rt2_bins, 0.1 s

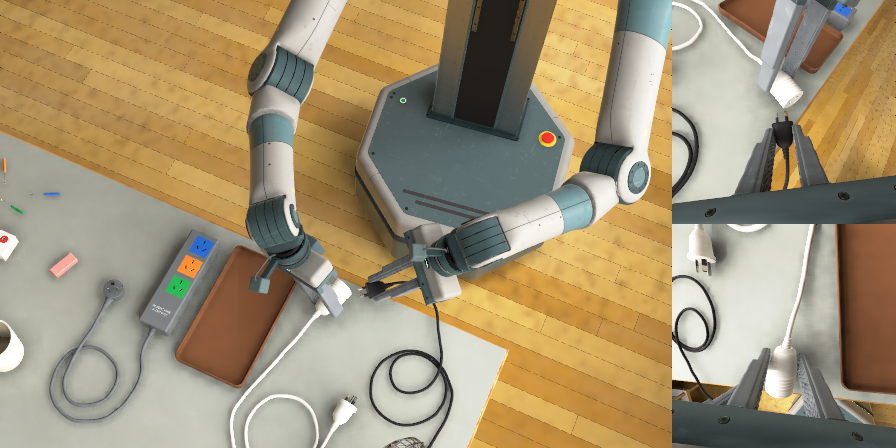R 778 -134 31, 5 35 -94, -37 -86 -34, 39. L 722 -50 39, 16 -58 -80, -80 -55 25, 24. Camera 1382 88 1652, -42 -14 -90, -31 95 0

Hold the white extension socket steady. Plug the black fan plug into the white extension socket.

0 128 128 128 128 128 128 254 124 125 128 123 133 141 255
